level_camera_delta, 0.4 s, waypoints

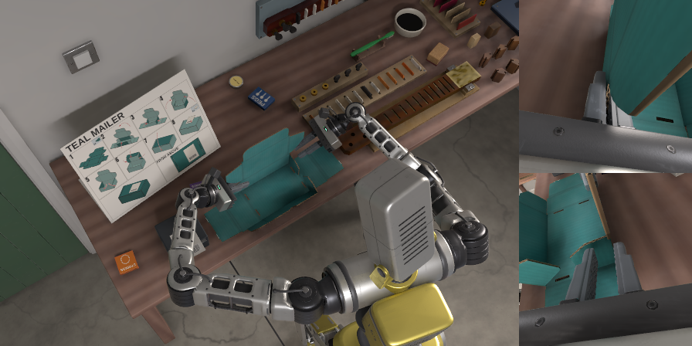R 137 1570 854, -80 44 -41, -44 3 90, 20. L -36 1593 752, 76 44 49, 54 -1 -84, 2. Base. Camera 1638, 1 90 44, 100 -1 0

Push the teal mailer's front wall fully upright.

R522485482499550477510 L500499500500500500498 B500500500
